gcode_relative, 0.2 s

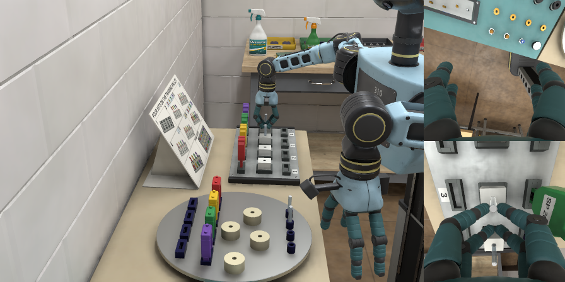R 201 -660 87, 3 4 -100, 96 -27 2, 8, tips 19 -13 131, 19 11 131, -19 9 131, -19 -7 131. L 358 442 338, 0 0 -100, 0 -100 0, 112, tips 19 66 131, 19 -66 131, -19 -66 131, -19 66 131. Base. Camera 688 1088 843, -14 -90 -42, -99 16 -2

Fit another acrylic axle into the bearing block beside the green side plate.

T1 G91 G1 X0.2 Y0.2 Z16.0 A0.0 B0.0 C0.0 S29.2
T1 M100 (thumb) 0.0 -9.2 0.1
T1 M100 (index) 0.0 10.3 0.2
T1 M100 (middle) 0.0 11.1 0.2
T1 M100 (ring) 0.0 -12.6 0.1
